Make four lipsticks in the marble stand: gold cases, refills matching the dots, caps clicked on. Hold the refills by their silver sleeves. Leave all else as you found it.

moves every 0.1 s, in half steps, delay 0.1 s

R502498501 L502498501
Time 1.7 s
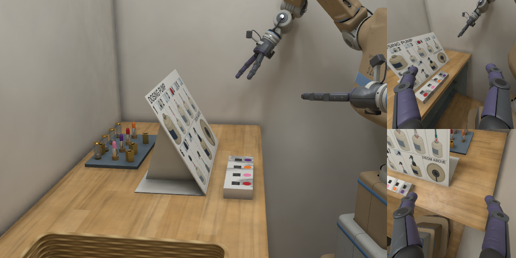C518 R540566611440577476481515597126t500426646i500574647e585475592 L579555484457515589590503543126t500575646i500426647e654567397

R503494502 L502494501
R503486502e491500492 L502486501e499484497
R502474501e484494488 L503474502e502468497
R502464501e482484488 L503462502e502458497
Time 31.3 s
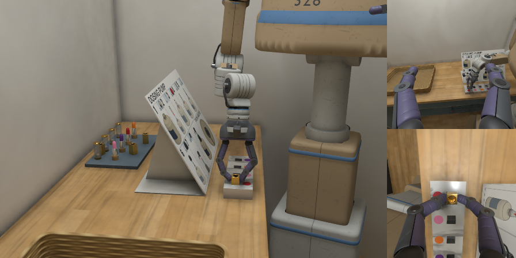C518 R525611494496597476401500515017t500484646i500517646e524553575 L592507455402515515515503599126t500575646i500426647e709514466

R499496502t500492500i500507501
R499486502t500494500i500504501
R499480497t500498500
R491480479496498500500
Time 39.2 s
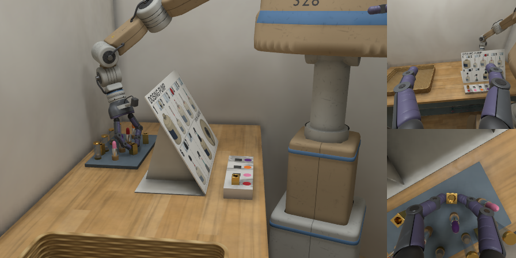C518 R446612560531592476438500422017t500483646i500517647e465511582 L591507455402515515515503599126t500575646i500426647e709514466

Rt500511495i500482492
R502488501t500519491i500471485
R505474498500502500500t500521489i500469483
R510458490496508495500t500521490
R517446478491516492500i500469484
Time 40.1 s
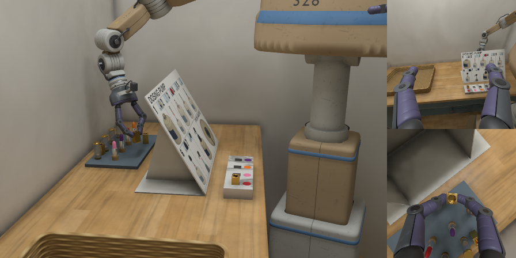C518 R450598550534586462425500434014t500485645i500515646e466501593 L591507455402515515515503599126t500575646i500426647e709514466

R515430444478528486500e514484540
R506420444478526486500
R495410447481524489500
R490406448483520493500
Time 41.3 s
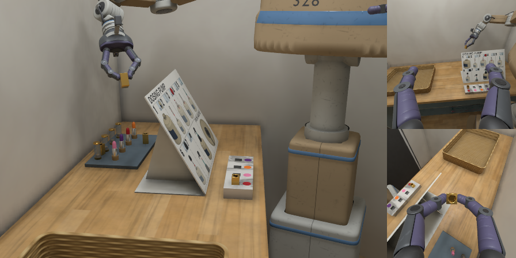C518 R452546512527564428406500465013t500485645i500515646e470499603 L591507455402515515515503599126t500575646i500426647e709514466

R576468430493504496500
R584482432490506497500
R589502440490506497500
R593518444489508496500
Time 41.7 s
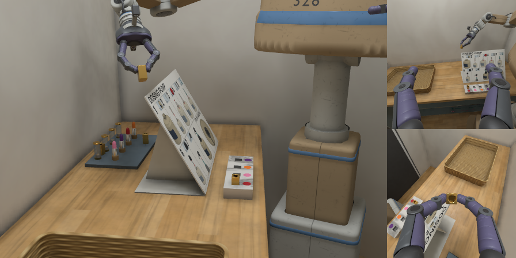C518 R468540497526559424405500468013t500485645i500515646e470501601 L591507455402515515515503599126t500575646i500426647e709514466

R593538456484512496500e522548501
R588556469482516495500e544574511
R585574483482520495500
R578582496483522497500
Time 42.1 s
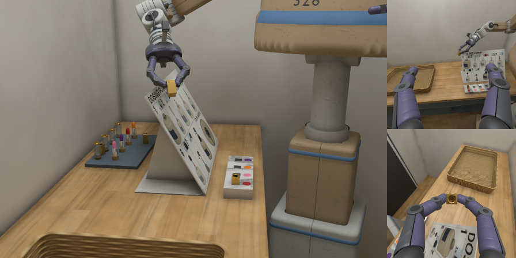C518 R486549487520551416403500477013t500485645i500515646e475511601 L591507455402515515515503599126t500575646i500426647e709514466

R574590507489522499500
R566594517496522500500
R562592523502522501500
R561590530509520500500
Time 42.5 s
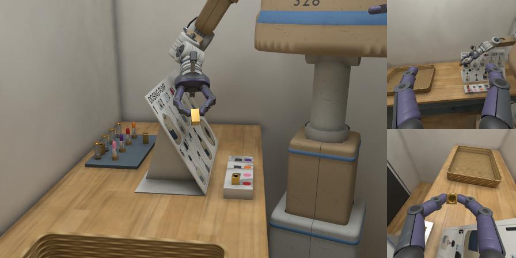C518 R500568489506545411400500493013t500485645i500515646e499532606 L591507455402515515515503599126t500575646i500426647e709514466

R557582534521518500500
R555576537528514499500
R550562537533512498500
R543548533536508497500
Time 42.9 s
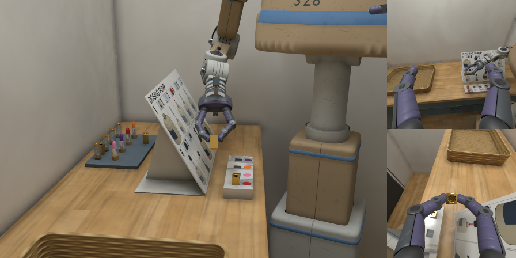C518 R512586496496558418400500505013t500485645i500515646e522538609 L592507455402515515515503599126t500575646i500426647e709514466

R540542531538506498500
R536540529538506498500
R533536527539506496500
R530534524537504495500
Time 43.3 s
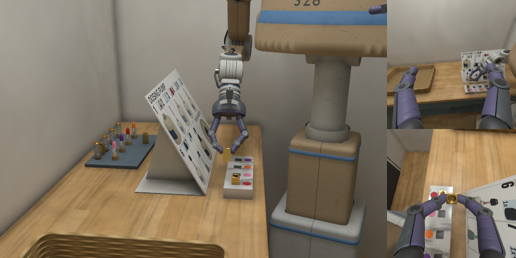C518 R520596502493578437401500511013t500485645i500515646e534540606 L592507455402515515515503599126t500575646i500426647e709514466

R528534523534502496500
R527532522532502495500e521518463
R518526517523500497500e499516472
R508520511514500499500e494510483
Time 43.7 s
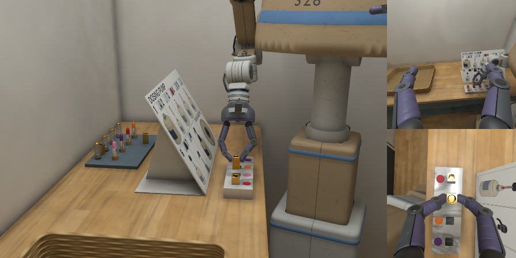C518 R527603507495590458401500512013t500485645i500515646e542544599 L592507455402515515515503599126t500575646i500426647e709514466

R501510507e494504490
Re495502497
hold
hold
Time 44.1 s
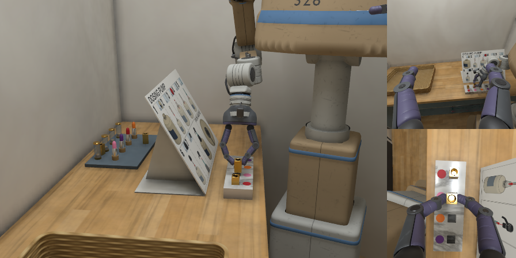C518 R527606508495592461401500512013t500485645i500515646e541545597 L592507455402515515515503599126t500575646i500426647e709514466

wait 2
R496500503
R494500503
R495500504
hold
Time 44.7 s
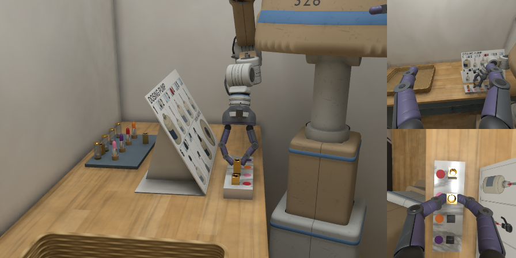C518 R526606508495592461401500512013t500485645i500515646e541545596 L592507455402515515515503599126t500575646i500426647e709514466

hold
hold
R499500502
R499502502500502500500
R499504502
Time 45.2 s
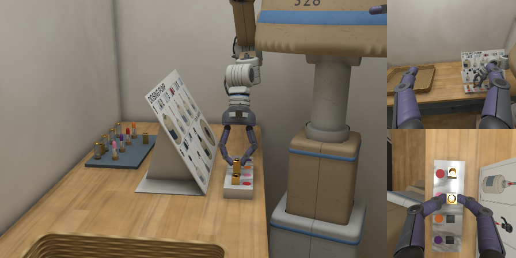C518 R526606508495592461401500512013t500485645i500515646e542545596 L592507455402515515515503599126t500575646i500426647e709514466

R498506503
R498508503
R500510504
R501508503
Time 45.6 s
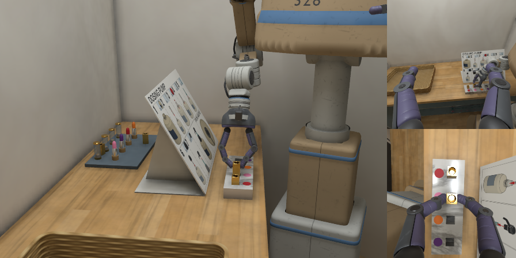C518 R526608508495592462401500513013t500485645i500515646e542545596 L592507455402515515515503599126t500575646i500426647e709514466

R499508502
R499508502
R498508503
R498508503
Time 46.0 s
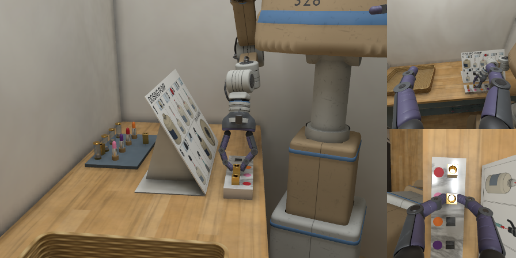C518 R526610508495592462401500513013t500485645i500515646e543545596 L592507455402515515515503599126t500575646i500426647e709514466

R498508503
R499504502
R501502503
hold
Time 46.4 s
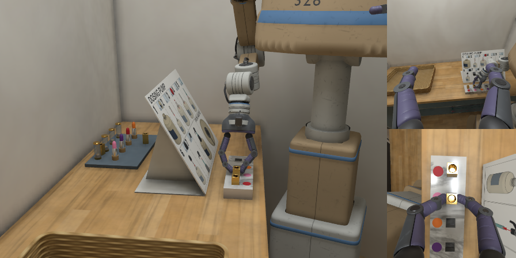C518 R526611508495592461401500513013t500485645i500515646e543545596 L592507455402515515515503599126t500575646i500426647e709514466

hold
R499500502t500512495i500480491
R499498502t500502499i500496499
Rt500498500i500502500
Rt500497500i500504500
Rt500493500i500507500
R498496503t500492500i500507500
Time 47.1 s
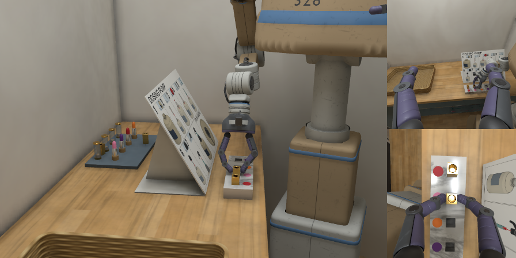C518 R526611508495592462401500513018t500483646i500518647e543545596 L592507455402515515515503599126t500575646i500426647e709514466

R498484503498500499500t500495500i500505500
R497470501494500499500i500502500
R489460496483498502500
R479454493472496505500
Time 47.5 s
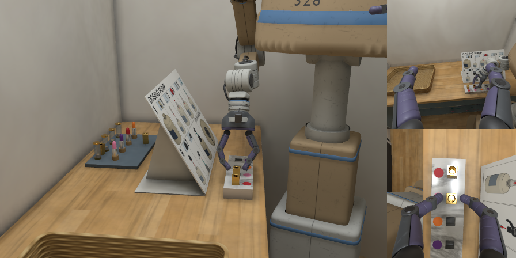C518 R526608508495591460401500513031t500476646i500524647e544545597 L592507454402515515515503599126t500575646i500426647e709514466

R475454488463494505500
R473456487461494504500
R473456487462494502500
R472454484462492502500
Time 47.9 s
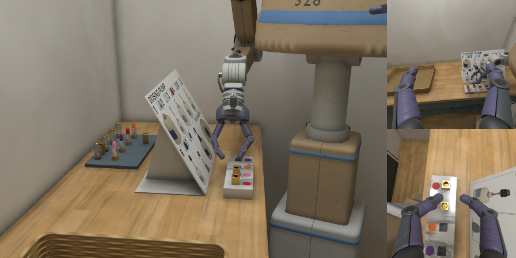C518 R521599505494580440400499510031t500476646i500524647e541541604 L592507455402515515515503599126t500575646i500426647e708514466

R467450481462490502500
R462446481462488502500
R454432479466484499500
R448422478471480498500
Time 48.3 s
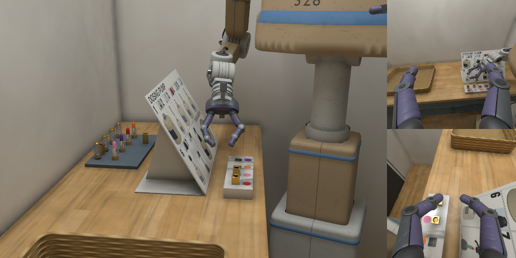C518 R515588500498561421400500503031t500476646i500524647e530537610 L592507455402515515515503599126t500575646i500426647e709514466

R444412478480478498500
R441406483491476500500
R437404490503476502500
R435406498512476502500
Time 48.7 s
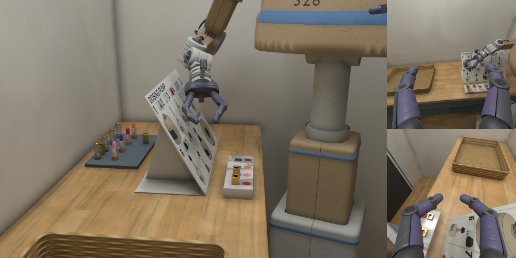C518 R503570495511549414401500487031t500476646i500524647e505532611 L591507455402515515515503599126t500575646i500426647e709514466

R430412507517478503500
R424420517519482504500
R419432530516488504500
R413444541513492505500
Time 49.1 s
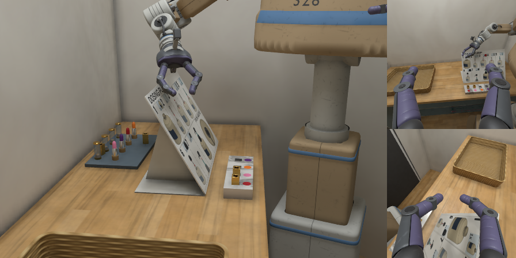C518 R489552496523559422404500471031t500476646i500524647e478512605 L591507455402515515515503599126t500575646i500426647e709514466

R412462551508498502500
R410476558503504502500
R411494565502508501500
R415508569500510500500
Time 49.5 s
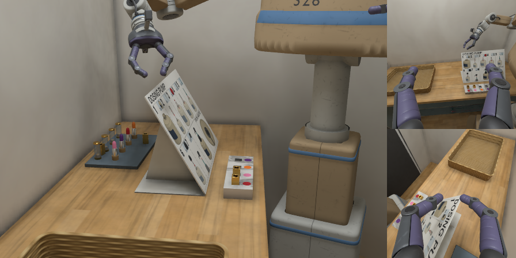C518 R470544506524564427405500469031t500476646i500524647e475504607 L591507455402515515515503599126t500575646i500426647e709514466

R420526574498510499500
R427538574496510500500
R437554575496512500500
R448568576497510501500e518500517
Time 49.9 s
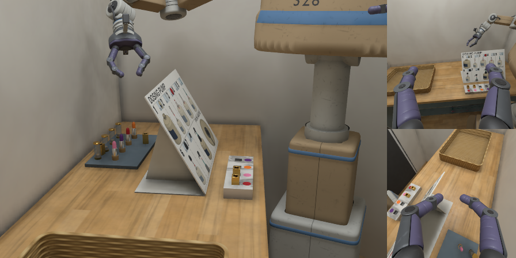C518 R453548521520562425403501475031t500476646i500524647e478504611 L591507455402515515515503599126t500575646i500426647e709514466

R460578576499508502500
R471582576499508502500e510514503
R483586575e510520499
R492582571503504502500
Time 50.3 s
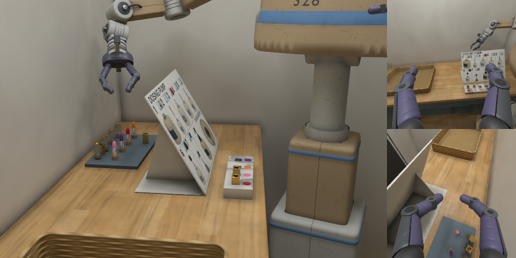C518 R443563536516560422402501481031t500476646i500524647e481505613 L591507455402515515515503599126t500575646i500426647e709514466

R501582576508504502500
R508576576508504502500
R514572581511504501500
R518568586512504502500
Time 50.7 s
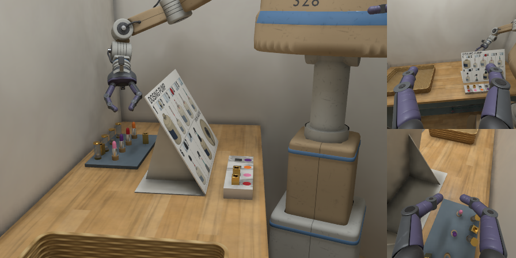C518 R442581552513563423401500483031t500476646i500524647e481507612 L591507455402515515515503599126t500575646i500426647e709514465

R525560587516504504500
R530556590519502504500
R531550588519502504500
R528544582517502503500
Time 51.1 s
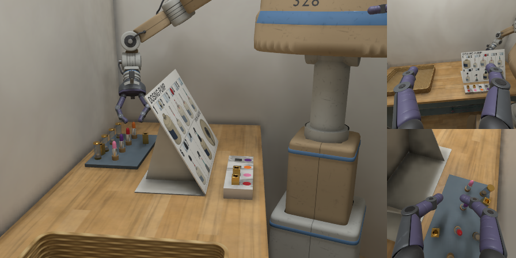C518 R447595570510571430401500486031t500476646i500524647e483509613 L591507455402515515515503599126t500575646i500426647e709514465

R524540568515502502500
R518532549512502502500
R512524532509502500500
R508516518
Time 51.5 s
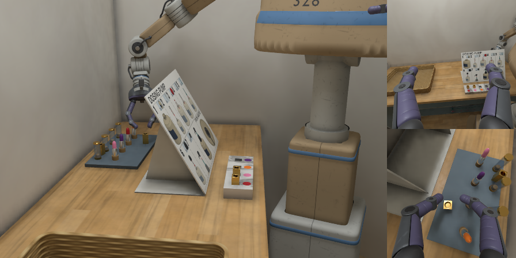C518 R451604585508577437401500487031t500476646i500524647e485510615 L591507455402515515515503599126t500575646i500426647e709514465

R503508506502500501500
hold
hold
hold
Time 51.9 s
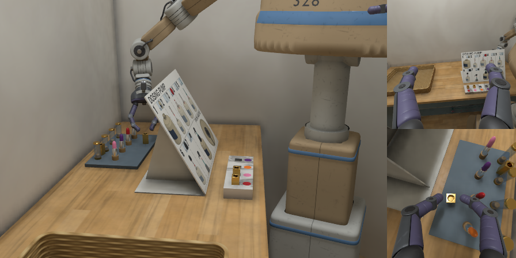C518 R452607587508579439401500487031t500476646i500524647e485511614 L591507455402515515515503599126t500575646i500426647e709514465

hold
hold
R505496498
hold
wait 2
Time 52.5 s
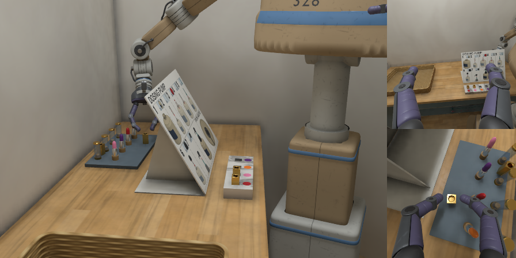C518 R453606587508579439401500487031t500476646i500524647e486511614 L591507455402515515515503599126t500575646i500426647e709514465

R503504499
R503512499500502500500
R503518499
R503520499
R500516500
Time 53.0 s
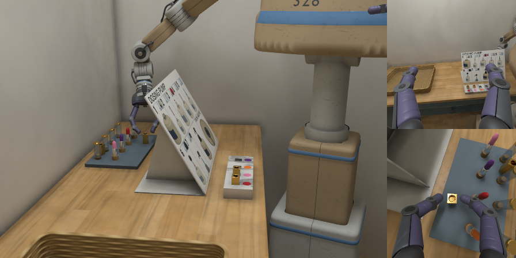C518 R453609587507579439401500488031t500476646i500524647e485513613 L591507455402515515515503599126t500575646i500426647e709514465

R500510500
hold
hold
hold
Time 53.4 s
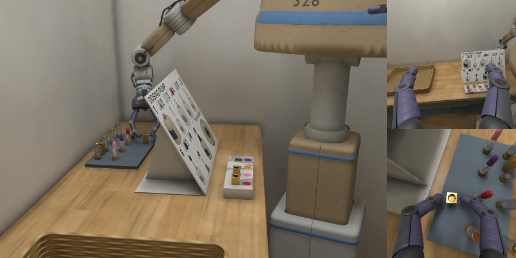C518 R452612586507579439401500488031t500476646i500524647e484515610 L591507455402515515515503599126t500575646i500426647e709514465

R503500502t500504501i500495500
R503502502
Rt500504500i500495500
Rt500506500i500495500
Rt500506500i500495500
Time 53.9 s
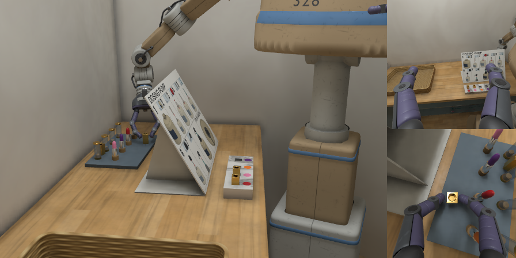C518 R453613586507579439401500488023t500480646i500520647e484516610 L591507455402515515515503599126t500575646i500426647e709514465

R502498501i500495500
Rt500501499i500498499
R502496501t500508496i500486494
R503488499t500516492i500475488
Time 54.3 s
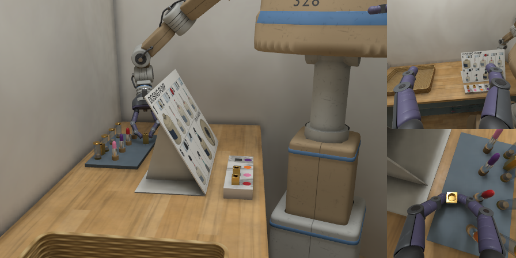C518 R453613587507579439401500488017t500483647i500517647e484516609 L591507455402515515515503599126t500575646i500426647e709514465

R502476497t500522490i500469484
R498458483496500500500t500521490
R493446464491500500500
R489440441489498499500
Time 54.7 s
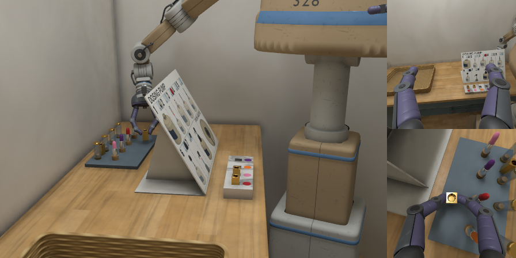C518 R452608585507578438401500488014t500485645i500515646e486513613 L591507455402515515515503599126t500575646i500426647e709514465

R487438421485496498500
R485438412483496497500
R485436409485496498500
R488434411488496498500e494490499
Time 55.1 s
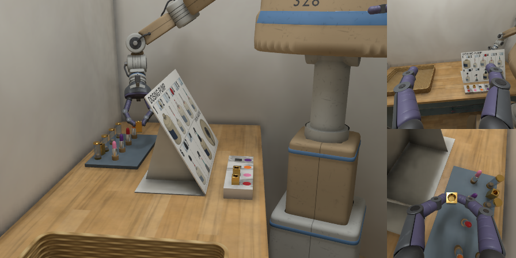C518 R449596570510572431401500486014t500485645i500515646e486510615 L591507455402515515515503599126t500575646i500426647e709514466

R492430413489494499500
R494426416491494500500
R497424420494494499500
R499422419497494498500
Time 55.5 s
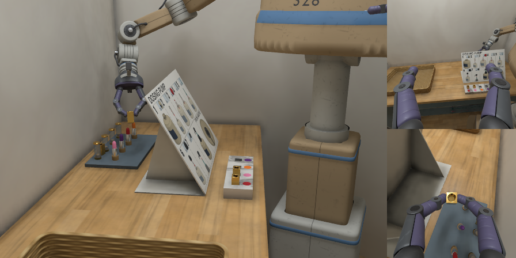C518 R447582551513567427401500483014t500485645i500515646e485509615 L591507455402515515515503599126t500575646i500426647e709514466

R504420420498492499500
R508420424499492502500
R511418423499492502500
R517418425500492500500
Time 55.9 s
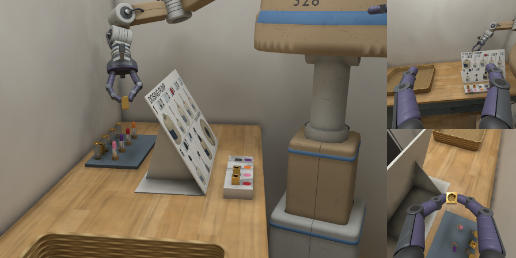C518 R447566534517567427402500478014t500485645i500515646e481507612 L591507455402515515515503599126t500575646i500426647e709514466

R521418425500492500500
R530424425500492500500
R538428423498492499500
R552440424497492498500e472476473
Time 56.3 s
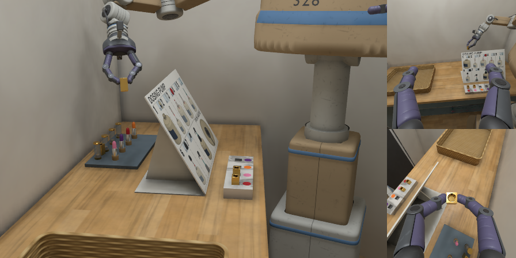C518 R451550518520567429404500472014t500485645i500515646e474503606 L591507455402515515515503599126t500575646i500426647e709514466

R563452425494492499500
R576470430490494497500
R585490438489496496500
R594512447487498495500
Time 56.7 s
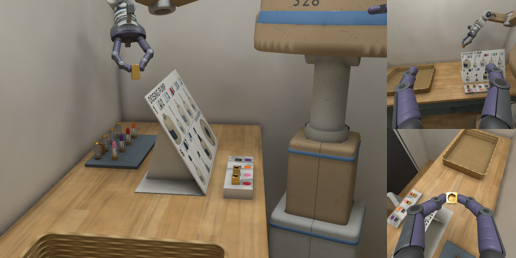C518 R463540502524565428405500468014t500485645i500515646e469500601 L591507455402515515515503599126t500575646i500426647e709514466

R596532455487500495500e510530499
R591548468487502495500e517538503
R590564479490506497500e526554503
R580576492494508499500
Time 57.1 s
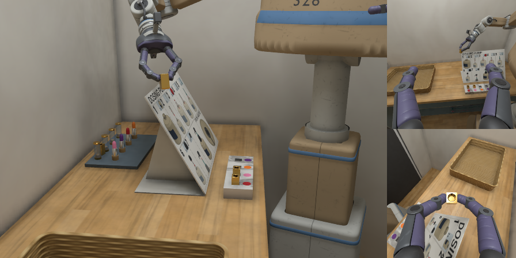C518 R482546491527558423405500467014t500485645i500515646e471505600 L591507455402515515515503599126t500575646i500426647e709514466

R573586504500512500500
R564590517504514500500
R560590529508516502500
R556586538510516503500
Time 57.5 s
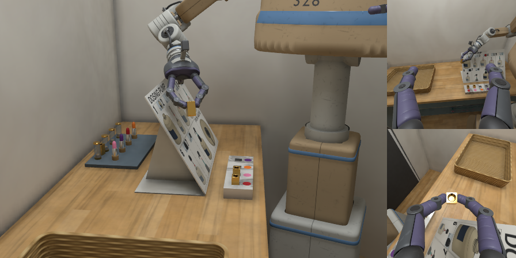C518 R497563491520558421403500475014t500485645i500515646e481520602 L591507455402515515515503599126t500575646i500426647e709514466

R557586546514518503500
R557580555517520503500
R558572560517522503500
R561564566518522501500
